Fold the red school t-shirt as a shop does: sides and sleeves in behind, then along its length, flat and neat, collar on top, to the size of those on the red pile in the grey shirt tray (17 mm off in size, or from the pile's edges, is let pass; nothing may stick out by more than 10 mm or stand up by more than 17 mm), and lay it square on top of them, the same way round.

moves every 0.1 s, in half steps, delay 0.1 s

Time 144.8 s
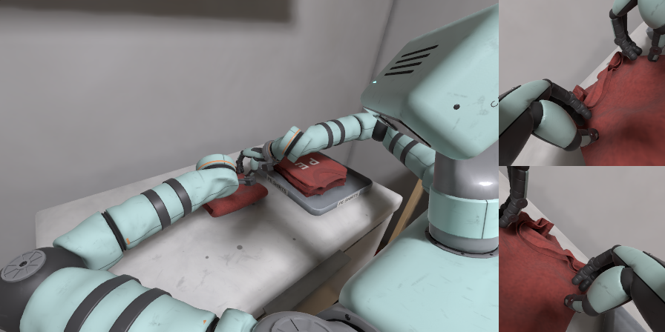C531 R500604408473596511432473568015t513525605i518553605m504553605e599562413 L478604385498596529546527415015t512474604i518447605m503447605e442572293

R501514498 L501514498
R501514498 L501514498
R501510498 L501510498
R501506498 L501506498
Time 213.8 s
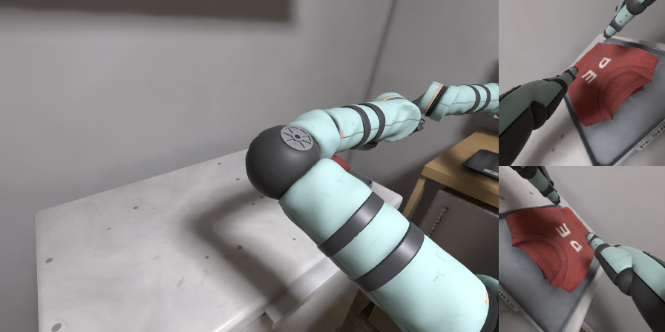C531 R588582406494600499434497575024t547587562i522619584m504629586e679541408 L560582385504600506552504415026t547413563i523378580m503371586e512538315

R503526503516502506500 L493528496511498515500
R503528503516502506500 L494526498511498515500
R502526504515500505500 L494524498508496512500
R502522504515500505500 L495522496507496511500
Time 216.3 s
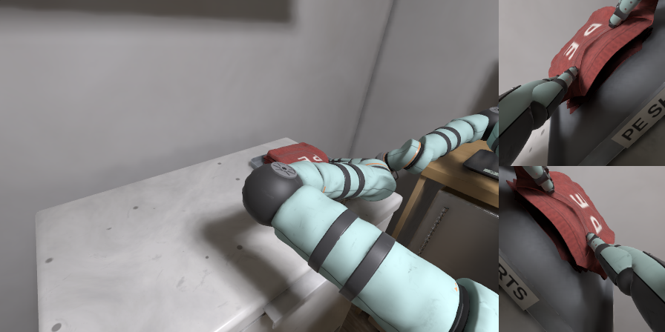C531 R585611413486597518436478574025t547587562i522620582m504630585e674557414 L553611390486597519552523418027t547413563i523378579m503370584e511556321

Ri501502497 L500504497i500501501m500502502
Ri501502496
R501500498i501502496 Li500502502m500503503
Ri501502496m500498502 Li500504503
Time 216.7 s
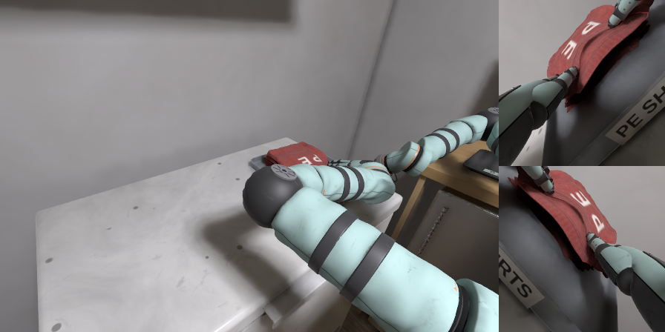C531 R585612413486597518436477574026t547587562i522621581m504630584e674558414 L553612390486597519552523418027t547413563i523377579m503370584e511557321

Ri501501496
Ri501501495m500498503 Li500504503m500503503
Ri501501495m499498503 Li500504504
Ri500499498 Li500502503
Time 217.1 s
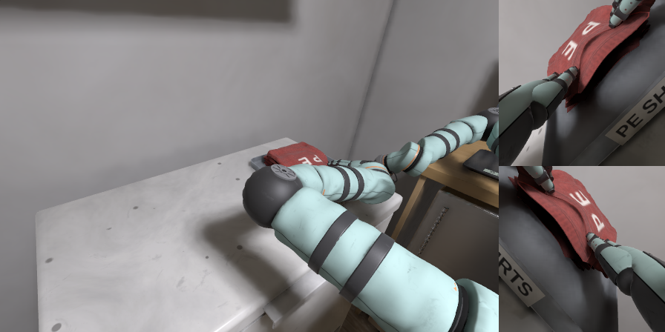C531 R585613413487597518436478574026t547587562i523622577m504630584e674558414 L553612390486597519552523418025t547413563i523380581m504371585e511557321

Ri500501499m499497503
Ri499498505m499497503 Li499502503
Ri499498506
Rm500497503 Lm500501502
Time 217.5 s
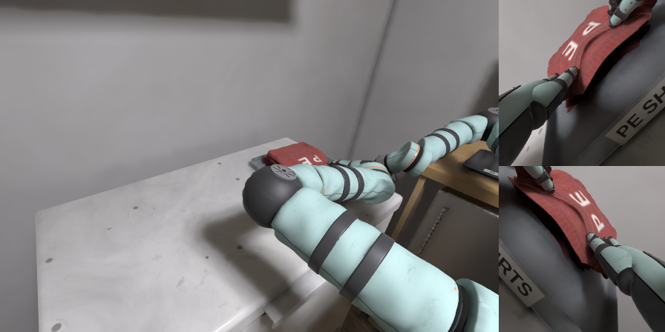C531 R585612413487597518436478574026t547587562i523623577m503629585e674558414 L553612390486597519552523418024t547413563i523380582m504372586e511557321

hold
Ri500498503
Li500501502
R498502499 L501500498
R498504499 L501502498
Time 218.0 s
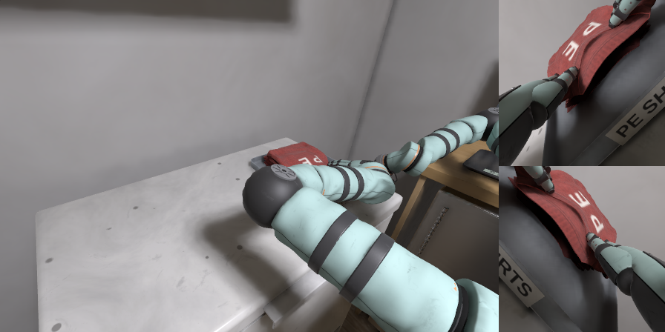C531 R585612413487597518436478574025t547587562i523621581m503628586e674558414 L553612390486597519552523418025t547413563i522380582m504371586e511557321

R498494499 L500492497497500497500
R500478497i499498502 L498476499
R499458502 L499460502
R496444505500500500500m500499502 L496448505i499501501m500502502
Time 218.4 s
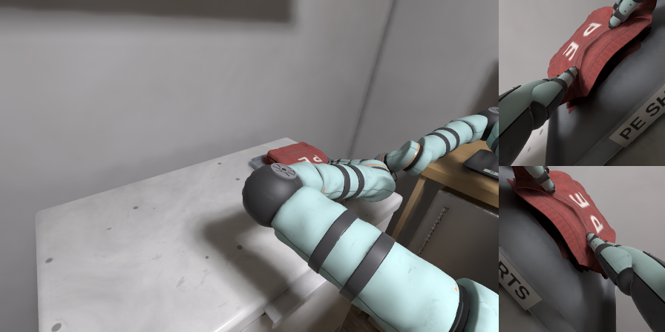C531 R585611413487597518436478574024t547587562i523620582m503628586e674557414 L553610390487598518552522418024t547413563i522380583m504371586e511555321

R491446511i500501499m500501499 L490452512i500499499m500500499
R482462518m500502498 L485464521i500498498m500499498
R476486525 L481486528m500498498
R478508526 L478508532i500498498
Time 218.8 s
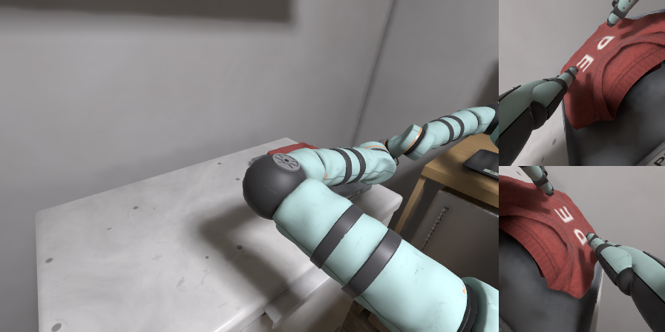C531 R583601416487597518436478574024t547587562i522620582m503628587e675552413 L551601393487598517552521418024t547413563i522380582m504373587e511551320

R486528520 L485528521502500501500
R492542509 L492538509
R497540500 L497536500
R500530497 L500530497
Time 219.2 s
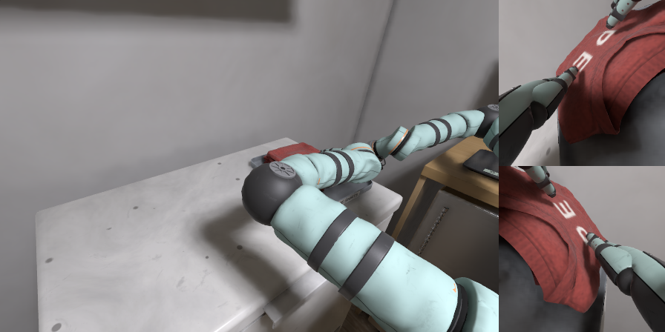C531 R579607421487598518436478574025t547587562i522620582m503629586e672556414 L548607398487598517552522418025t547413563i522379581m504371586e511556321

R500522497 L501522496
R500514497e493504502 L500514497
L501508498i501500499
Rm500498502 L500502497
